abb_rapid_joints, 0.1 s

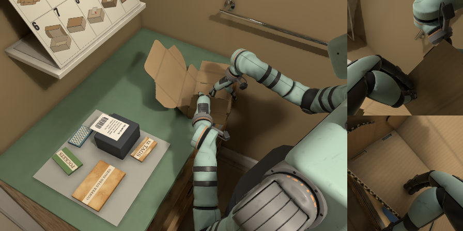R joints 31 25 -17 97 74 -116 32, 469 -191 848, -26 -20 -95, 76 56 -32, 75, tips 13 -5 104, 19 84 105, 3 82 105. L joints 13 9 -31 116 24 -41 10, 451 -32 950, 54 -45 -71, -54 46 -70, 5, tips 13 -31 104, 18 -47 105, 3 -49 105. Torso joints 279. Base. Camera 23 495 1695, 47 -43 -77, -65 -76 3
T_ROB_R: MoveAbsJ [30.9,24.7,-17.0,97.5,73.8,-116.0,32.0], vmax, fine, tool0;
T_ROB_R: g_MoveTo 75.0;
T_ROB_R: Set_thumb [12.8,-4.6,104.5];
T_ROB_R: Set_index [18.9,83.7,104.9];
T_ROB_R: Set_middle [3.1,82.3,105.0];
T_ROB_L: MoveAbsJ [12.6,8.7,-30.6,116.3,24.3,-41.3,9.7], vmax, fine, tool0;
T_ROB_L: g_MoveTo 4.8;
T_ROB_L: Set_thumb [12.6,-30.5,104.2];
T_ROB_L: Set_index [17.5,-47.3,105.1];
T_ROB_L: Set_middle [3.1,-48.5,105.0];
Set_torso [278.7];
Set_base [0.0,0.0,0.0];

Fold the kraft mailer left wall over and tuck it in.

T_ROB_R: MoveAbsJ [31.3,24.3,-17.8,95.3,73.8,-116.3,31.6], vmax, fine, tool0;
T_ROB_R: g_MoveTo 80.5;
T_ROB_R: Set_thumb [12.7,-3.3,104.5];
T_ROB_R: Set_index [19.9,89.9,103.2];
T_ROB_R: Set_middle [4.1,93.7,105.0];
T_ROB_L: MoveAbsJ [23.1,11.6,-33.7,110.2,28.4,-45.6,16.5], vmax, fine, tool0;
T_ROB_L: g_MoveTo 5.5;
T_ROB_L: Set_thumb [12.9,-29.6,104.8];
T_ROB_L: Set_index [17.3,-48.9,105.3];
T_ROB_L: Set_middle [3.1,-49.1,105.2];
Set_torso [277.8];
Set_base [-0.1,0.1,0.0];
